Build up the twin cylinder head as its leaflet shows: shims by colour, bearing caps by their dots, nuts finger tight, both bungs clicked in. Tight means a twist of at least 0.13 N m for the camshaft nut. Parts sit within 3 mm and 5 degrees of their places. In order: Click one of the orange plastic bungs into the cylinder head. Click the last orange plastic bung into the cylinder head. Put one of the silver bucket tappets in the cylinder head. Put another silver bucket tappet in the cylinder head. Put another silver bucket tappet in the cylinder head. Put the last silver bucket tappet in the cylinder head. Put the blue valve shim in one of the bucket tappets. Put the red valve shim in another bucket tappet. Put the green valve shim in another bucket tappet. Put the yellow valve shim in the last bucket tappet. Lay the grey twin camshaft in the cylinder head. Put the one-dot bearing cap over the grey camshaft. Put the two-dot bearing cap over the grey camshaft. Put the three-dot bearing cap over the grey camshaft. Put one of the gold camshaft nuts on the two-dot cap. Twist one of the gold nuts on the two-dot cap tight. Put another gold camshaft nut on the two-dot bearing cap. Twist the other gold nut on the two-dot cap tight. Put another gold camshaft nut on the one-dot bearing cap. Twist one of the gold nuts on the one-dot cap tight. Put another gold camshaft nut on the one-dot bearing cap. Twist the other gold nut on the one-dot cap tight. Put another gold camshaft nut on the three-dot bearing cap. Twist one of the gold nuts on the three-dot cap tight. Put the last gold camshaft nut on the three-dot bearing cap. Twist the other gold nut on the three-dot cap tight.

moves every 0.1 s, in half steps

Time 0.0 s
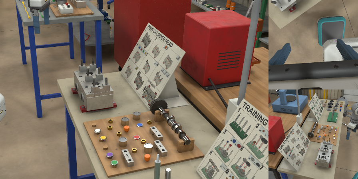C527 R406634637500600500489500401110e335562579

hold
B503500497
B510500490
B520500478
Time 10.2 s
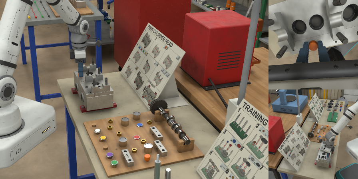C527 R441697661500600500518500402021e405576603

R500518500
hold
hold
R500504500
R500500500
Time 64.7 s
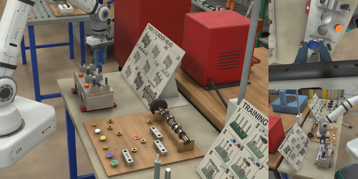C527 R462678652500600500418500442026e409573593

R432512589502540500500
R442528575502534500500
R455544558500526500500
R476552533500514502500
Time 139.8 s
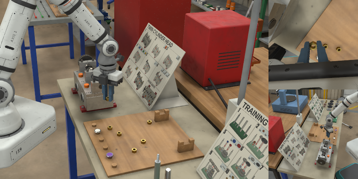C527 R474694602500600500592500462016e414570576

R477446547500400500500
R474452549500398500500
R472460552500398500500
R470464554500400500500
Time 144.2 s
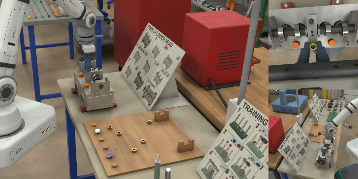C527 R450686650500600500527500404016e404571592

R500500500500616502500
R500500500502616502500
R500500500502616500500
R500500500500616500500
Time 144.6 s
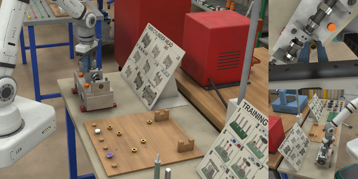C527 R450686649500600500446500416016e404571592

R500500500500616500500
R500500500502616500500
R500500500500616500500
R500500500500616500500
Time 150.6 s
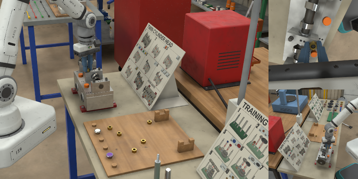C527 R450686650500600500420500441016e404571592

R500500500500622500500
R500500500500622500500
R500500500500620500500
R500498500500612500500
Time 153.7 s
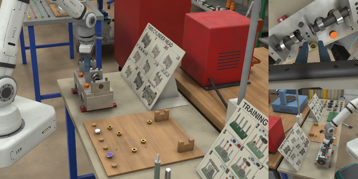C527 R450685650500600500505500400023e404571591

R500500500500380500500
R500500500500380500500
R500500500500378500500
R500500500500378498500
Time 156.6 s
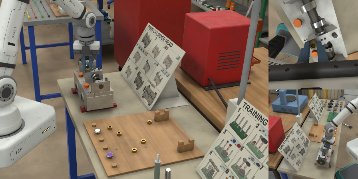C527 R450685649500600500599500489016e404571591

R500502500500620500500
R500502500500622502500
R500502500500622502500
R500502500500622500500
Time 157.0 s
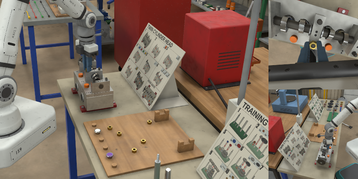C527 R450685649500600500556500417016e404571592

R502502500500622500500
R502502500500620500500
R502500500500620500500
R502500500502622500500
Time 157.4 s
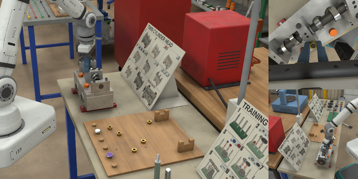C527 R450685650500600500472500404016e404571592

R502500500502622500500
R502500500500622500500
R502500500500620500500
R500500500500620500500
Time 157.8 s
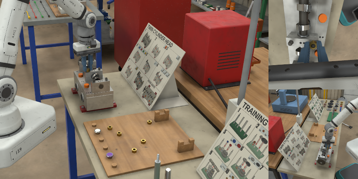C527 R450686650500600500409500460016e404571592

R500500500500622500500
R500500500500622500500
R500500500500596500500
R500500500500548500500
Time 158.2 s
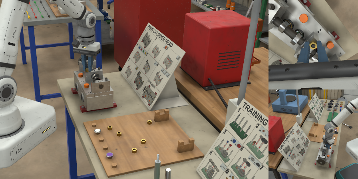C527 R450686650500600500408500539016e404571592

hold
R500500500500502500500
hold
hold
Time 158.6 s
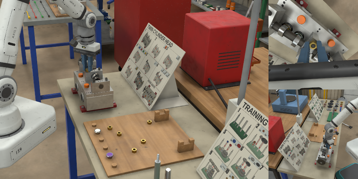C527 R450686650500600500410500544016e404571592

R500500500500500500510
R500500500500500500507
hold
hold
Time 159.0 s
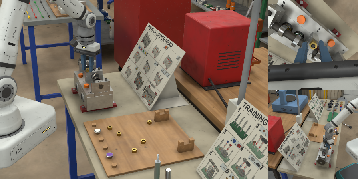C527 R450686650500600500410500544026e404571592

R500500500500472500500
R500500500500424500500
R500500500500390500500
R500500498500378500500
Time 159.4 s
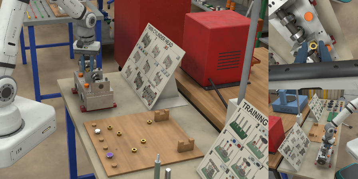C527 R450686650500600500400500500025e404571592

R500500498500376500500
R500500500500376500500
R500500500500376500500
R500500500500374500500
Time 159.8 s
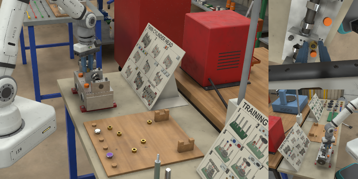C527 R450686650500600500437500422023e404571592

R500500500500374500500
R500498500500376500500
R500498500500376500500
R500500500500376500500
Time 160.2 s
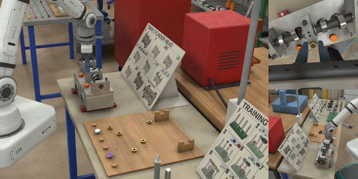C527 R450686650500600500522500402023e404571591

R500500500500376500500
R500500500500376498500
R500500500500402498477
R500500500500450500500
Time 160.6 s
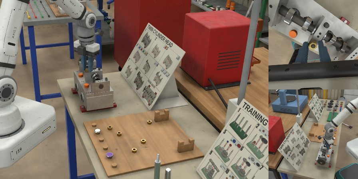C527 R450686649500600500587500450023e404571592

R500500500500486500500
hold
hold
hold
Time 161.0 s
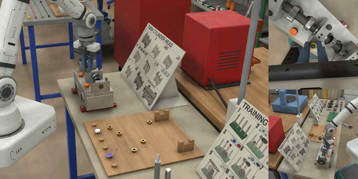C527 R450686650500600500590500456017e404571592

R500500500500526500500
R500500500500570500500
R500500500500604500500
R500500500500616502500
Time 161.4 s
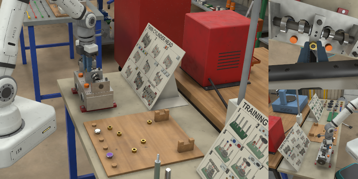C527 R450686650501600500555500416016e404571592

R500500500500618502500
R500500500500620502500
R500500500500620500500
R500500500500618500500
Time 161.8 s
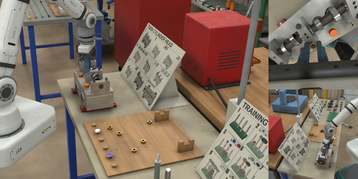C527 R450686649500600500473500404016e404571592

R500500500500618500500
R500500500500618500500
R500500500500618500500
R500500500500618500500
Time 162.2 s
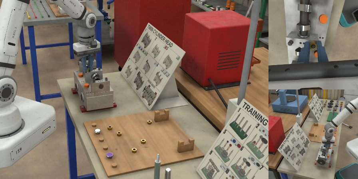C527 R450686649500600500410500457016e404571592

R500500500502614500500
R500500500502606500500
R500500500500580500500
R500500500500540500500
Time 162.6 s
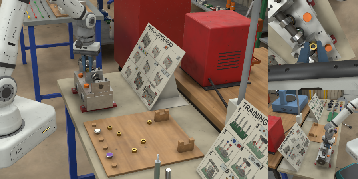C527 R450686649500600500402500520017e404571592

hold
R500500500500504500500
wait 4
R500502500
hold
hold
R500502500500502500510
hold
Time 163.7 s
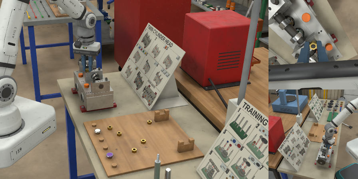C527 R450686649500600500402500521017e404571592

hold
hold
hold
hold
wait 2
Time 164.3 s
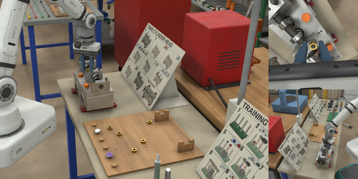C527 R450686649500600500402500522027e404571592

R503478494500496500500
R508458481500488500504
R522458449500468500500
R535474419500450500500
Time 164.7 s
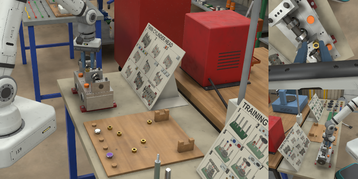C527 R452680645500600500401500511031e402569587

R545492402500436500500
R544504398500428500500
R544514398500424500500
R544520398498420498500
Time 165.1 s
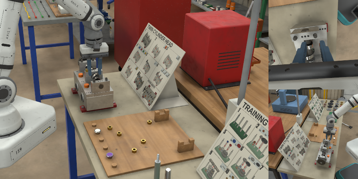C527 R461680624500600501407500463031e402567578

R544528398498418498500
R541534401498418498500
R541542404498418500500
R541550406498418498500
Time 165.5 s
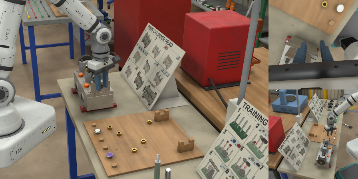C527 R469687603500600501443500418031e407567573

R538560413498420498500
R533570420498424498500
R528582434498432500500
R522590451500440500500
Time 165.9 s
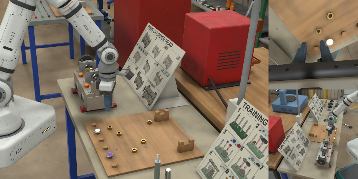C527 R476701587500600500494500400031e419571571

R513580472500458500500
R503560490498478498500
R500532500498492498500
hold
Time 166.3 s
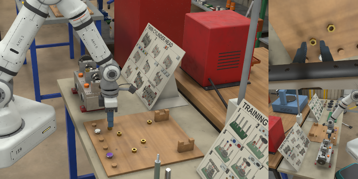C527 R478714583500600500514500401031e429577572

hold
hold
R498514500
R496528498
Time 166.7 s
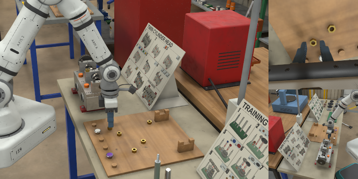C527 R478715583500600500514500401031e430577572

R498530498
R500520500
R500510500
hold
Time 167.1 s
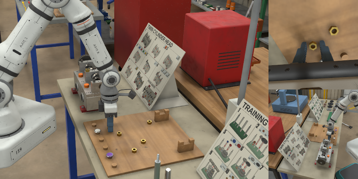C527 R478720583500600500514500401031e434580573

hold
R498500500500500500470
hold
hold
hold
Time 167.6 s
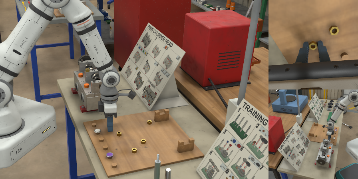C527 R477720583500600500514500401017e434580573

hold
hold
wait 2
R500476500
R500452502500494500500
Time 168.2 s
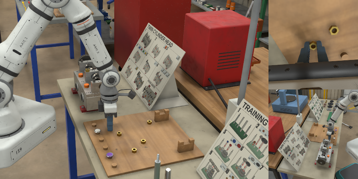C527 R477718583500600500514500401016e433579573

R499430508500472500500
R496422519500446500500
R494420533500424500500
R490426548500410500500
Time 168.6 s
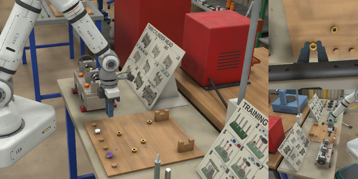C527 R477703587500600500547500412016e420572571

R487438558500402500500
R487448562500402500500
R487454562500402500500
R487460562500402500500
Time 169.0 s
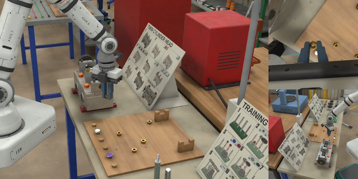C527 R474691599500600500593499463016e412569573

R487464564500402500500
R485466564500402502500
R485468564500402502500
R485472564500402500500
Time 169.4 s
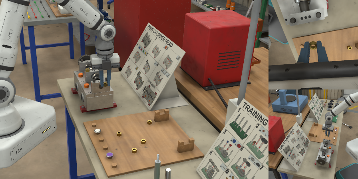C527 R471684613500600499594500533016e408568576

R486474566502402500500
R486476568502400500500
R486478570500400500500
R484480572500402500500
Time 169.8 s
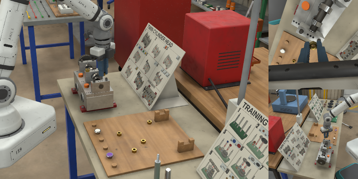C527 R468679627500600500549500587016e407569581

R483484577500402500500
R483488579502402500500
R482496583500404500500
R482504583500408500500
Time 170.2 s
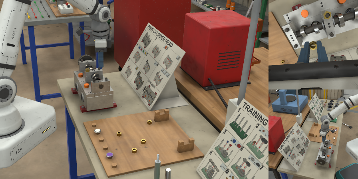C527 R465676643501600500481501598016e407571588

R484514568500424502500
R490520548502446502500
R495516525502472500500
hold
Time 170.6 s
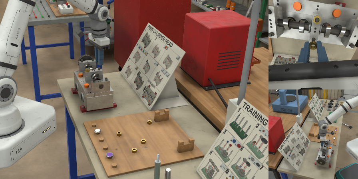C527 R463679654500600500443500582016e409574594

hold
hold
R502514498500498500500
R500528498500496500500
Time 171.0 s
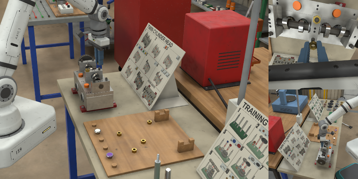C527 R463680654500600500443500582016e410574595

R500532498
R500524500
R500512500
hold
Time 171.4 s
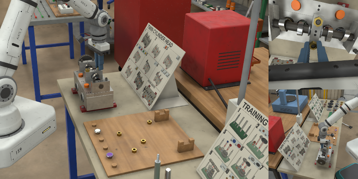C527 R463685654500600500442500581016e411575596

R500502500
hold
R500502500500508500500
R500502500500546500500
R500500500500588500500
